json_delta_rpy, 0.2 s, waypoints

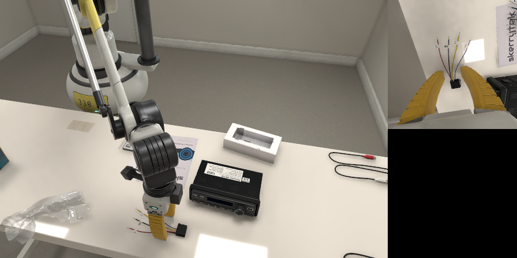R 602 441 22, 0 0 -100, -100 1 0, 44. Camera 953 597 694, -72 -17 -68, -22 98 0

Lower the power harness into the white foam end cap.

{"arm": {"position": {"x": -0.2, "y": -1.1, "z": -5.0}, "rotation": {"roll": -0.2, "pitch": -0.4, "yaw": -0.3}}}
